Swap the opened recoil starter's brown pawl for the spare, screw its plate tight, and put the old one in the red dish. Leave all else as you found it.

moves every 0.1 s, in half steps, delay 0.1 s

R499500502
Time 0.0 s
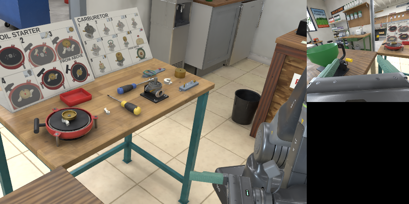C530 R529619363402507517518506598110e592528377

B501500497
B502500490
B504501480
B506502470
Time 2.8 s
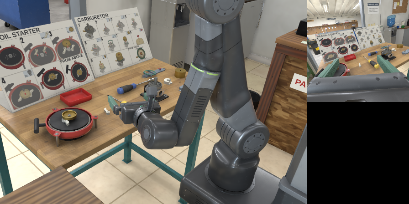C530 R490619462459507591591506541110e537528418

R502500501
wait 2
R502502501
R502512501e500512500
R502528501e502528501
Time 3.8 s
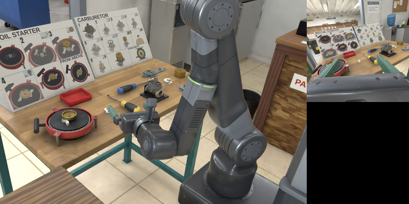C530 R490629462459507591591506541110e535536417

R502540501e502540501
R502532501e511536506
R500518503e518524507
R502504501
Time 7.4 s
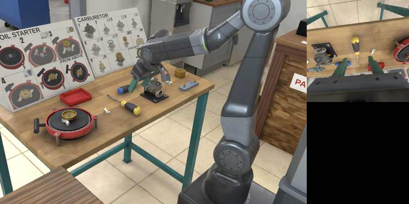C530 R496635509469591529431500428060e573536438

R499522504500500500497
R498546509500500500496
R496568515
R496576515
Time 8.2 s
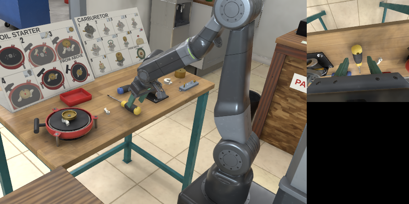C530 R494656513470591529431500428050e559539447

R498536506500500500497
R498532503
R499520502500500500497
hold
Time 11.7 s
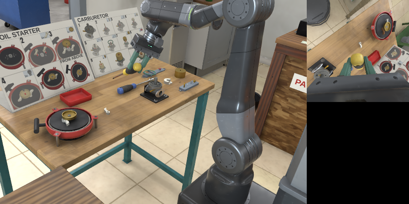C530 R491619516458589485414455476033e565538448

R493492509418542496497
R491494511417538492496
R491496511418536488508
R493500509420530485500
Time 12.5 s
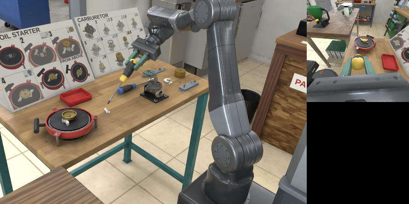C530 R488619520448546428418494556032e552551482

R500534500495502493500
R501524498513500490500
R503512500527500483500
R504506501533500478500
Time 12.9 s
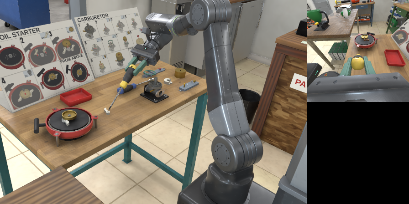C530 R488625521450549429418500558032e550553486

R504506501534500476500
R503506502534500476500
R503506502534500476500
R503506502534500476500
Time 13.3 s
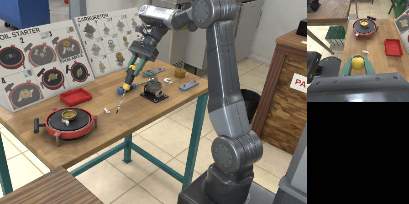C530 R488627522461573444418500558032e550549477

R505504504534500476500
R505506504534500476500
R505506504534500476500
R505506504534500476500
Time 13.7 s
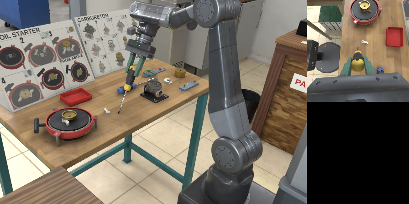C530 R489628523475590464418500558032e550546469

R506506502534500476500
R504506501530500478500
R504504501528500481500
R503502502517500488500
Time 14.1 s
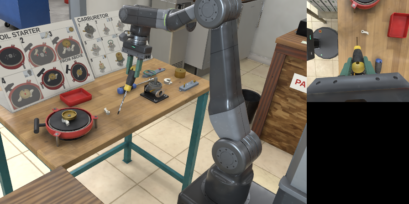C530 R490629524490599486418500558032e549544462

R503500500507500495500
hold
R501500498
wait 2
R501486498
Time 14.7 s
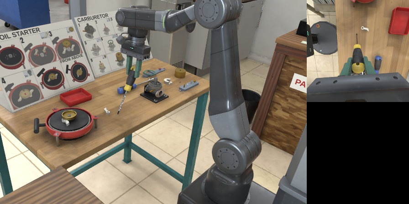C530 R490629524494599492418500558032e549543460

R500468497504500498500
R496450492516500490500
R494442485529500480500
R489454478547500466500
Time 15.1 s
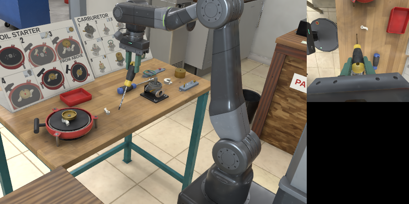C530 R489622523499600500418500558032e550542458

R484472475558500459500
R485496478552500464500
R490516484536500475500
R497530495518500487500
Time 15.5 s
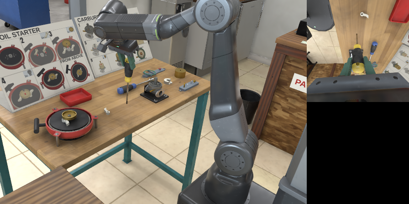C530 R486618519525590535418500558032e547542450

R500536497504500498500
R501528496488500508500
R499518492478500515500
R496512489470500522500
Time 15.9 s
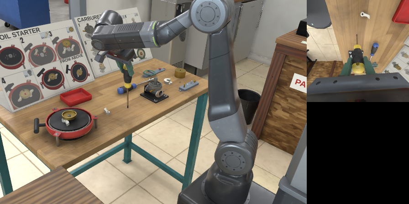C530 R486624518525590535418500558032e544543450

R493512489466500524500
R495512491466500524500
R495512491471500520500
R498510493482500513500
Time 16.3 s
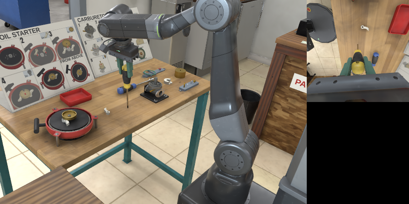C530 R484625516509599514418499558032e547542452

hold
hold
R501496498498500499490
R500486497
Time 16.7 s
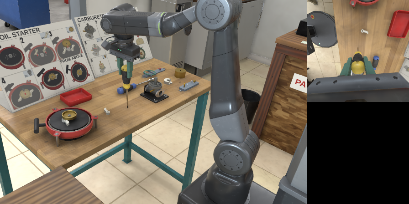C530 R484625515506599509418499558032e548542452

R489466488499502502500
R476452476498506503500
R457450458498510503500
R440452444498512503500
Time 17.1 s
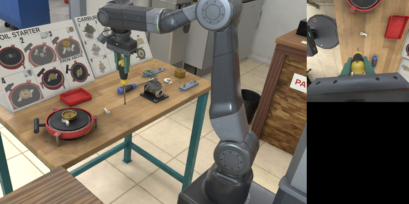C530 R480618512505600507420500560031e548542452

R430458434498514503500
R428462433498516503500
R426466433496516505500
R426466433496514505500
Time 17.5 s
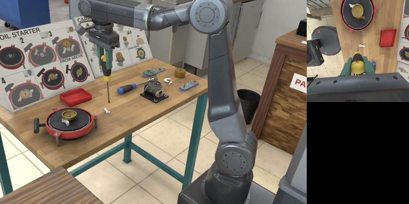C530 R465610498504600505427499569031e543543449

R428468433496514505500
R428468433496516505500
R430468434496516505500
R433470436495514503500
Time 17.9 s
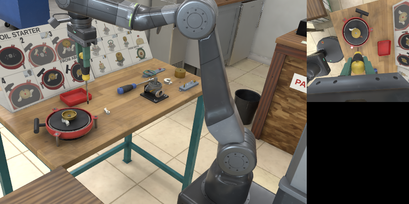C530 R448603484501600502436499577031e534546446

R448474450496510502500
R463482466499508502500
R482490481
R498494493499502502500
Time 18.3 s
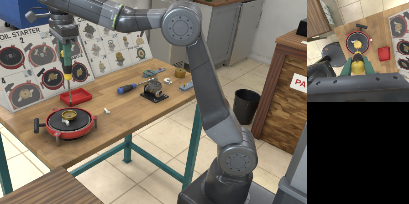C530 R438599474500600501442500581031e525551444

hold
hold
hold
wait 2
R504498501
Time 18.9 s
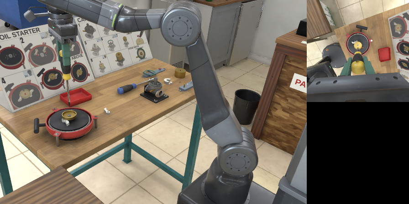C530 R437598474500600500442500581031e524551444

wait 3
R501516498
R500534497
R500536497
R501524498
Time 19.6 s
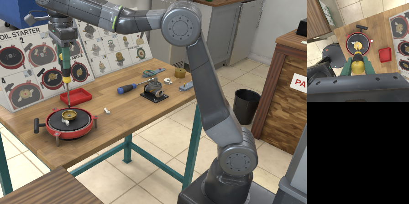C530 R437602474500600500442500581031e524551443

R503516500
R503514500
R503514500
R503514500500492500500
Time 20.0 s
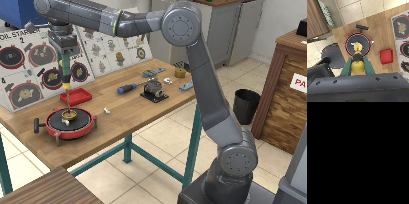C530 R437607473500600500442500581031e525551443

R504508498500452500500
R505504497500410500500
R507504498500388500500
R507502498500384500500
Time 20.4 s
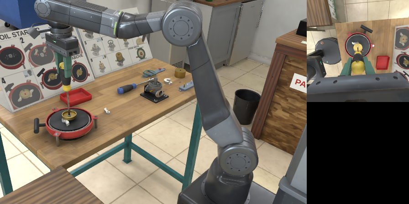C530 R437609473500600500418500557031e525551443

R508502499500384500500
R507502501500384500500
R509502502500384500500
R506502502500384500500
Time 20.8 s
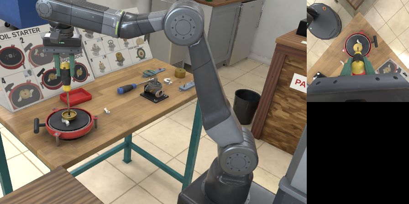C530 R438609473500600500403500476031e526550443

R505502504500384500500
R505502504500384500500
R505502507499384502500
R503502505499384502500
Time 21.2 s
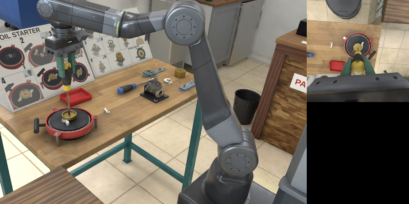C530 R439609473501600500454501411031e526550443

R501502506499384502500
R501502506499384502500
R499502504499384502500
R499502504499384502500
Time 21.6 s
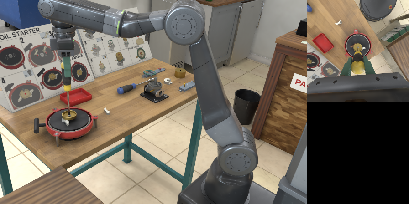C530 R440609475501600500537500407031e526550444

R498502503499382502500
R497502500499382502500
R497502500499384502500
R496502499499384502500
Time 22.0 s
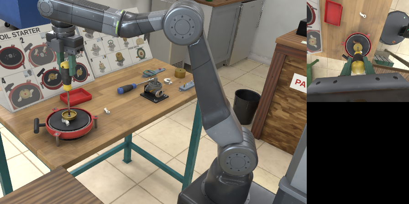C530 R439609476500600500595500468031e526550444

R497502498499384502500
R497502498500392500500
R500502497500432500500
R501502498497474500500
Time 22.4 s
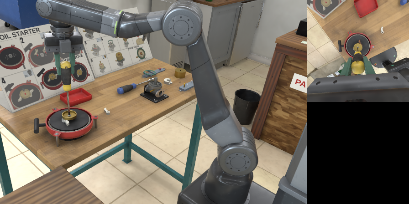C530 R437609475500600501587500549031e525551444

R503502500
hold
hold
R503496500
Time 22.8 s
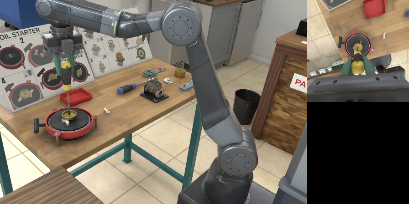C530 R437609476500600500581500558031e525551444

R503492500500508500500
R506490499500548500500
R509494502499590502500
R510496503499612502500
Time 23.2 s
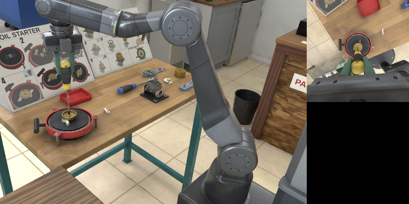C530 R438608475500600500593500538031e525551444

R510498500500616500500
R510498498500616500500
R508498496500614500500
R508496496498614499500
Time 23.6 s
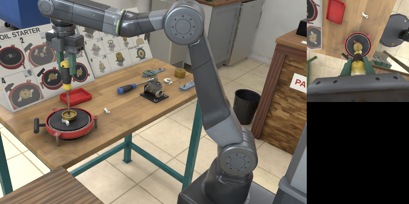C530 R439608475500600500584500446031e527550444

R507496495498616499500
R507498495500616500500
R506498492500616500500
R503498493500616500500
